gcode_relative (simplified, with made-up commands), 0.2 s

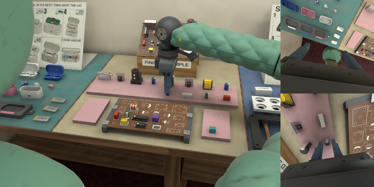R 788 -191 865, 0 0 -100, -99 13 0, 30. L 679 293 1086, 0 0 -100, 0 -100 0, 110. Camera -57 -213 1350, 85 12 -52, 12 -99 -4

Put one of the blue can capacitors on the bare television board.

T1 G91 G1 X0.6 Y0.2 Z-5.6
T2 G91 G1 X0.3 Y0.0 Z-0.3
